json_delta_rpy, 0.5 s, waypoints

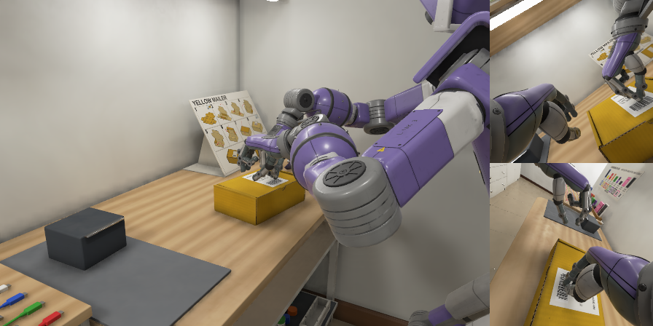R 530 -9 878, -2 -4 -100, 43 90 -5, 0, tips 16 42 122, 24 51 125, 6 49 125, -10 41 60. L 517 151 931, 49 -9 -87, -85 15 -50, 20, tips 15 -29 125, 24 -64 125, 6 -64 126, -10 -40 66. Base. Camera 84 930 1214, 48 -83 -28, -86 -50 0

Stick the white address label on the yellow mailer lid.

{"right": {"position": {"x": -19.0, "y": 2.7, "z": -9.8}, "rotation": {"roll": 0.0, "pitch": 0.1, "yaw": 0.0}, "thumb": {"thumb_x": 0.2, "thumb_y": 0.9, "thumb_z": -0.3}, "index": {"index_x": -1.0, "index_y": -2.0, "index_z": -1.0}, "middle": {"middle_x": -0.1, "middle_y": -1.1, "middle_z": -1.2}, "ring": {"ring_x": 0.0, "ring_y": -0.5, "ring_z": -0.3}}, "left": {"position": {"x": -0.4, "y": -0.4, "z": 0.4}, "rotation": {"roll": 0.0, "pitch": 0.2, "yaw": 0.0}, "thumb": {"thumb_x": -0.1, "thumb_y": 0.0, "thumb_z": 0.0}, "ring": {"ring_x": 0.0, "ring_y": 0.1, "ring_z": -0.3}}, "base": {"forward": -0.1, "left": 0.0, "turn_left": 0.0}}
